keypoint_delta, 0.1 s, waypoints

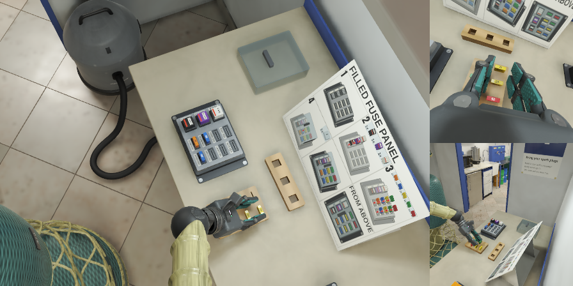R 126 1215 254, 67 68 29, 39 0 -92, 36. Camera 1297, 2 94 34, 100 -2 0

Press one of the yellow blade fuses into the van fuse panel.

hold
